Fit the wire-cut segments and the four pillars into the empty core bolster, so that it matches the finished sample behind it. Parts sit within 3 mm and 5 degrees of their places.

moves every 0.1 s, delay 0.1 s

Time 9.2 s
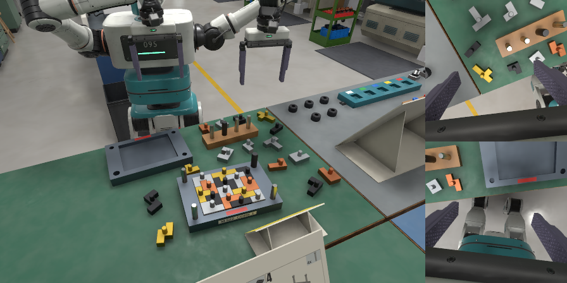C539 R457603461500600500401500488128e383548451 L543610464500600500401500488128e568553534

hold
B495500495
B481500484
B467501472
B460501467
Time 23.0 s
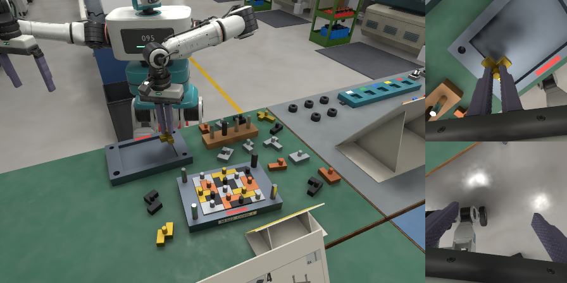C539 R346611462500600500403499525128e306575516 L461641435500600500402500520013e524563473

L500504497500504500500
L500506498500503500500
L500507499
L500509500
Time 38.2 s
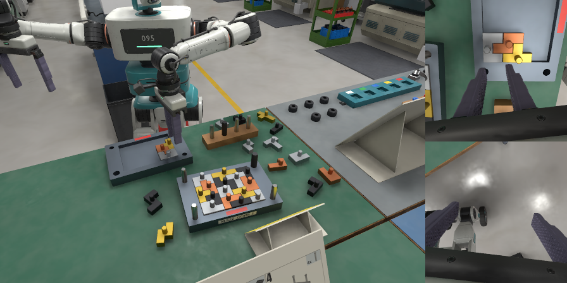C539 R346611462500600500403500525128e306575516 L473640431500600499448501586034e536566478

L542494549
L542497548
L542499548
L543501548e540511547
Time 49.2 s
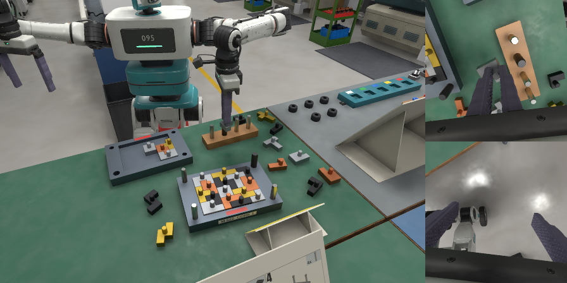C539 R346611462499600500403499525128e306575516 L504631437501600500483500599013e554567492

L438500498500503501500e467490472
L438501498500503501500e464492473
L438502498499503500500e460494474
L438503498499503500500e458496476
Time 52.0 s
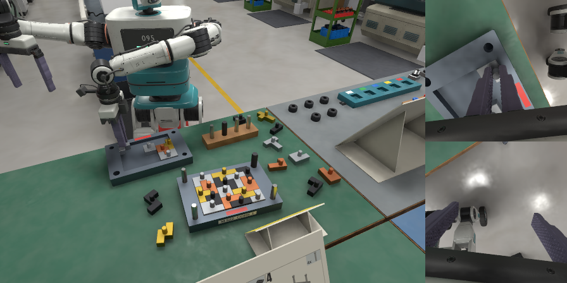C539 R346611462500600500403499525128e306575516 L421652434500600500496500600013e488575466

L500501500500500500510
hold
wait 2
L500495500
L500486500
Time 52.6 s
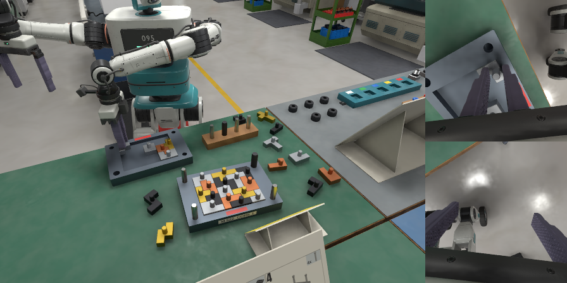C539 R346611462500600500403499525128e306575516 L421653434500600500496500600023e488575466

L505480502500500500511e506486503
L513479505
L527482511
L543488518
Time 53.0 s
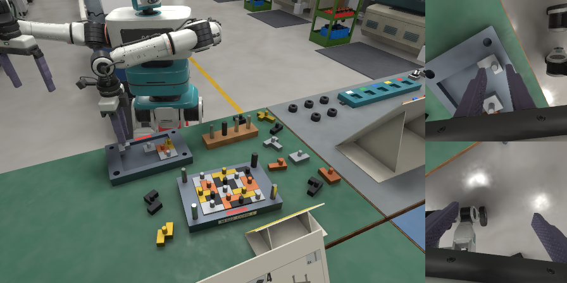C539 R346611462500600500403500525128e306575516 L425644436500600500496500600034e495569467

L554492521e558487507
L557496523e559489512
L557498524e558493517
L557499524e557497521
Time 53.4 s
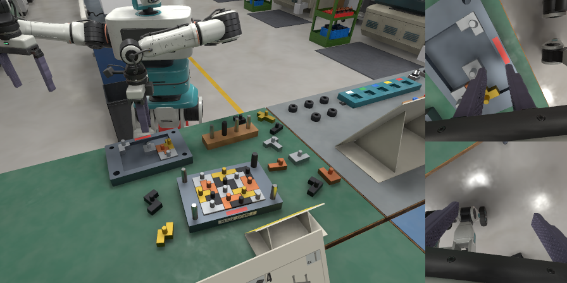C539 R347611462500600500403500525128e306575516 L448641445500600499496501600034e521564472

L558500524e555500525
L558501524e554503529
L558502524e552507533
L558503524e550510538
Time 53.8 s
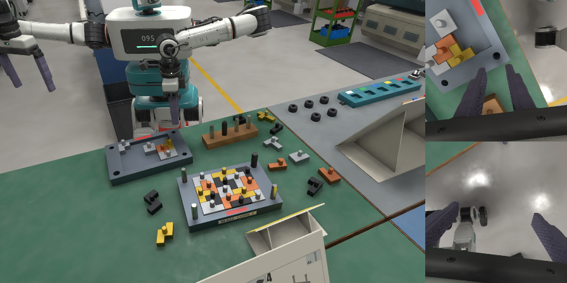C539 R346611462500600500403500525128e306575516 L469641454499600499496501600034e540564481

L558504524e547514543
L558504523e544517548
L558505523
L558506524
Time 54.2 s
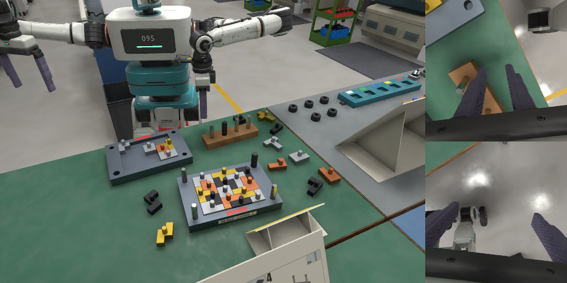C539 R346611462500600500403500525128e306575516 L497642466499600499496501600034e566573506

L557508524
L555510522
L546512519
L532513514
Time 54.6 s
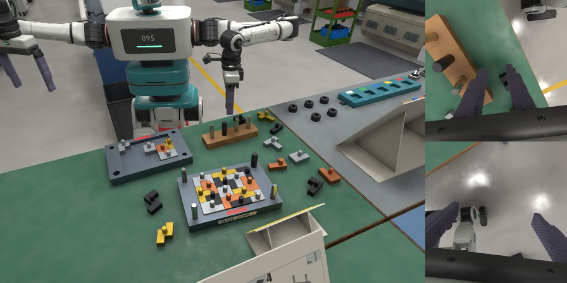C539 R347611462500600500403500525128e306575516 L521646476499600499496501600034e575587531

L519511507
L508506503
hold
hold
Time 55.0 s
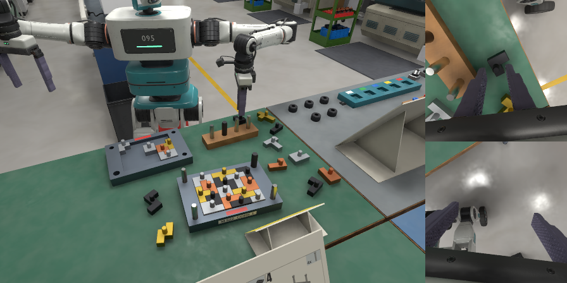C539 R346611462500600500403500525128e306575516 L528650478500600500496500600034e576590536

hold
L501509499
L501517499
L501517500
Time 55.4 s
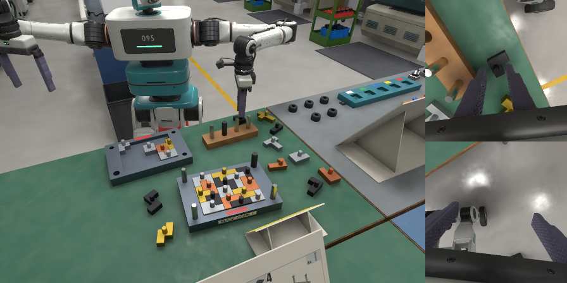C539 R346611462500600500403499525128e306575516 L528653478500600500496500600034e576590536

L500512500500500500466
L500506500
hold
L500500500
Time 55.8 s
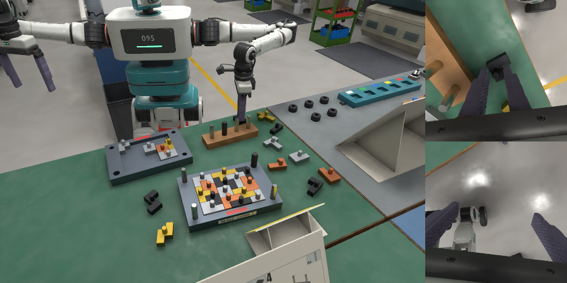C539 R346611462500600500403499525128e306575516 L528657478500600500496500600013e576591536

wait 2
L499499500
L496492498
L490483494
L475479485
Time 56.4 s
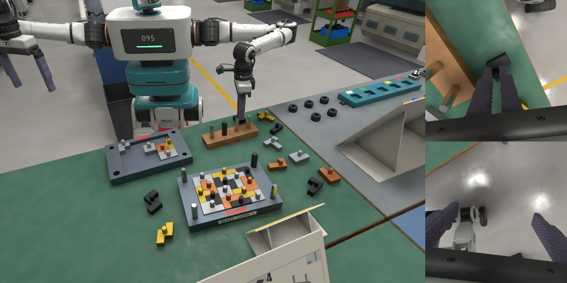C539 R347611462500600500403499525128e306575516 L527654478500600500496500600013e576589533

L460478477e488470449
L450480472e480463441
L447483471e473465442
L446486471e467471445
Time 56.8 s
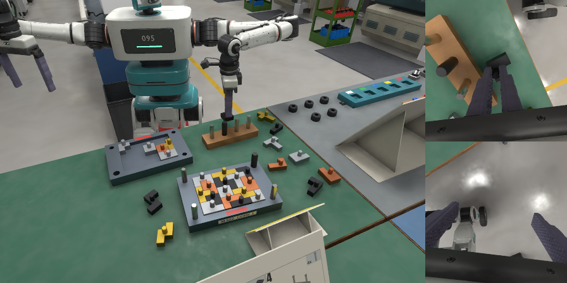C539 R346611462499600500403499525128e306575516 L509646467501600500496500600013e567575509

L445487470e463477449
L445489469e458481453
L445490469e455486457
L445492470e452489462
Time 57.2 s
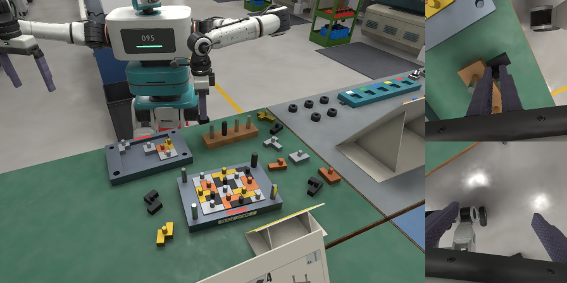C539 R346611462499600500403499525128e306575516 L485641455501600501496499600013e548566487

L445493470e449492466
L446496470e449498470
L450500471e452501476
L462505478e463504483
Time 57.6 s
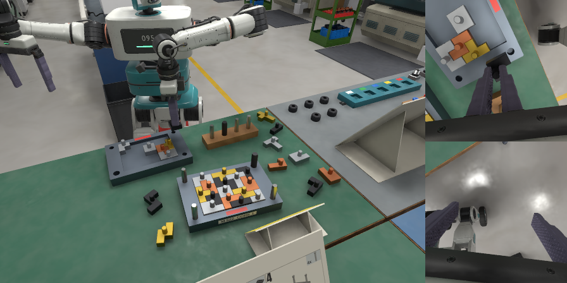C539 R346611462499600500403499525128e306575516 L464638443501600501496499600013e531564476

L476508486e477505490
L490506493
L498502497
L500499499
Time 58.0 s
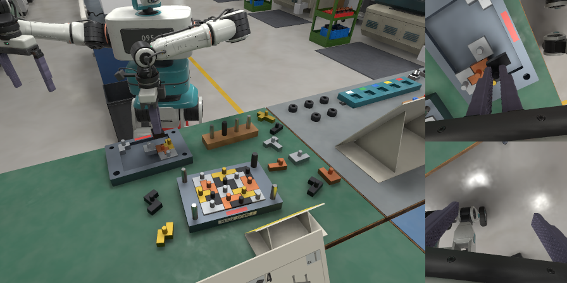C539 R346611462499600500403499525128e306575516 L452641437500600500496500600013e519565471

hold
hold
hold
L500509500
L500518500
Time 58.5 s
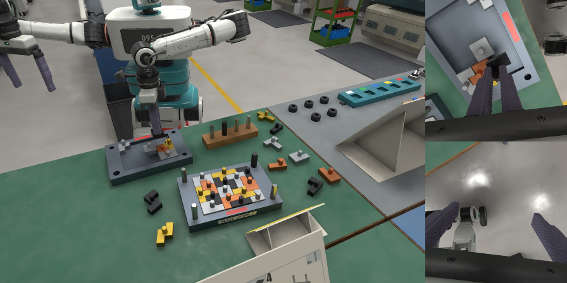C539 R346611462500600500403500525128e306575516 L452642437500600500496500600013e519566470

L500518500
L500512500
L500509500
L500509500
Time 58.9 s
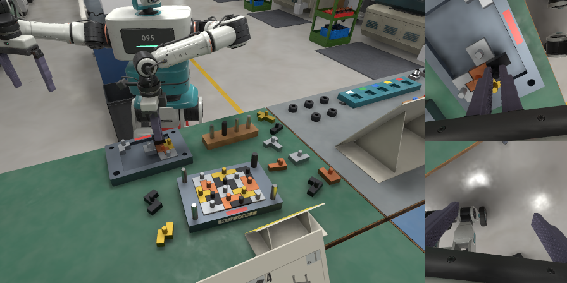C539 R346611462500600500403500525128e306575516 L452649437500600500496500600013e519570469

L500510500
L501509500
L500505500
hold
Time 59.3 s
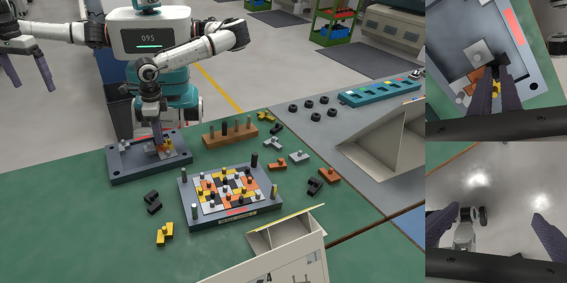C539 R346611462500600500403500525128e306575516 L452652436500600500496500600013e519571469

hold
L500501500500501500510
hold
hold
hold
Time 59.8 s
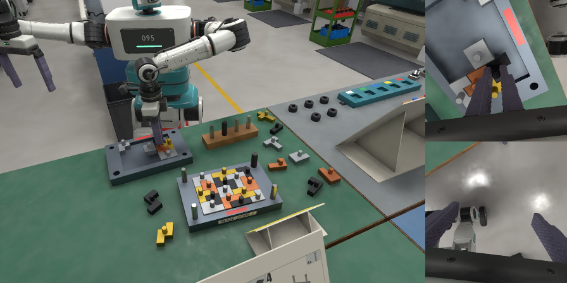C539 R346611462500600500403499525128e306575516 L452652436500600500496500600023e519572469

L500495500
L500486500e500491503
L505480498500501500511e504488505
L513478497500503500500e510490506
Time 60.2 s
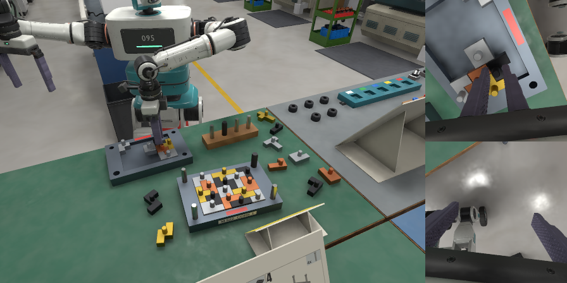C539 R346611462500600500403499525128e306575516 L452649436500600500497500600032e519569470

L526480493500507500500e521493509
L543483489500513500500e532498513
L554487487500516500500e537501516
L558490486500517500500e536504517
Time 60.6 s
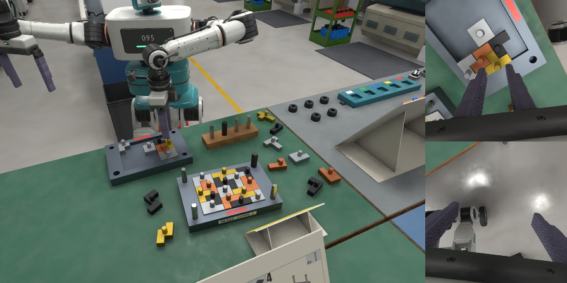C539 R346611462500600500403500525128e306575516 L467640433500600500511500599034e532567475

L558492486500517500500e532504517
L558493486500517499500
L559494485500517499500
L559496485500517499500
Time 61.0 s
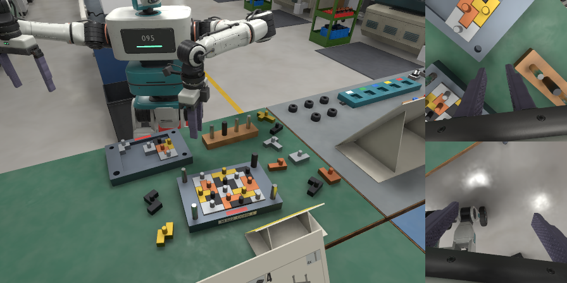C539 R346611462500600500403500525128e306575516 L489637427500600500533501594034e542569481

L559497485500518500500e518505513
L559498485500518500500e514504511
L559499486500518499500e511505509
L559501486500518499500e508506506
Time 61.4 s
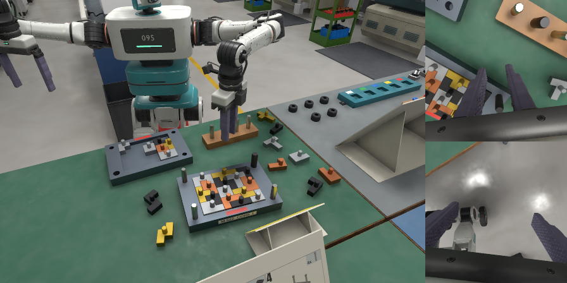C539 R346611462500600500403500525128e306575516 L515635420499600500556501583034e551572487

L559503485500517499500e504507502
L558505485499517499500e501507498
L553512486499516499500e499509496
L545522488499514499500e497512493
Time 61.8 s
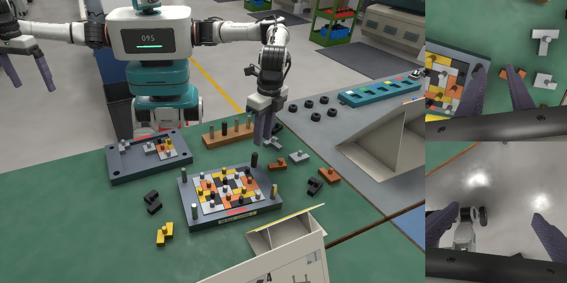C539 R346611462500600500403500525128e306575516 L544637414499600500578500563034e553576487

L530528492500510499500
L513528496
L502519498499501499500
L499508499
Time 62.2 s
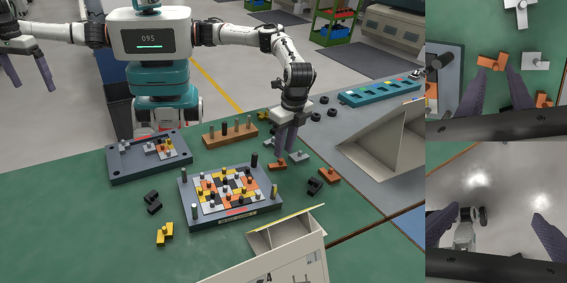C539 R346611462500600500403499525128e306575516 L555647411500600501584500554034e552581485

L499502500
hold
L500500500
L500505499
